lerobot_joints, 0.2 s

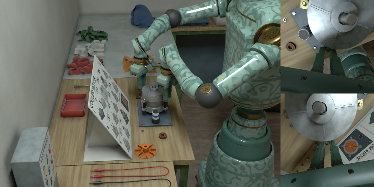R joints 84 9 -88 69 110 -102 -50, 539 -30 117, -1 1 -100, 63 78 0, 14. L joints 66 24 -72 105 107 -124 78, 433 77 117, 1 -1 -100, -63 -77 0, 14. Torso joints 329. Base. Camera 634 1357 946, -5 -84 -53, -100 7 -1
{"right_j1.pos": 83.6, "right_j2.pos": 9.5, "right_j3.pos": -87.5, "right_j4.pos": 68.6, "right_j5.pos": 109.9, "right_j6.pos": -102.5, "right_j7.pos": -49.7, "right_grip.pos": 13, "left_j1.pos": 66.5, "left_j2.pos": 24.3, "left_j3.pos": -71.8, "left_j4.pos": 104.7, "left_j5.pos": 107.0, "left_j6.pos": -124.3, "left_j7.pos": 77.5, "left_grip.pos": 13, "t1.pos": 328.9, "forward.pos": 0.0, "left.pos": 0.0, "turn_left.pos": 0.0}

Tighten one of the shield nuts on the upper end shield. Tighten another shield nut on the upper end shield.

{"right_j1.pos": 82.3, "right_j2.pos": 8.7, "right_j3.pos": -85.0, "right_j4.pos": 67.7, "right_j5.pos": 108.8, "right_j6.pos": -104.9, "right_j7.pos": -71.2, "right_grip.pos": 13, "left_j1.pos": 68.6, "left_j2.pos": 24.3, "left_j3.pos": -74.2, "left_j4.pos": 104.7, "left_j5.pos": 107.2, "left_j6.pos": -122.1, "left_j7.pos": 99.5, "left_grip.pos": 13, "t1.pos": 328.5, "forward.pos": -0.1, "left.pos": -0.1, "turn_left.pos": 0.0}
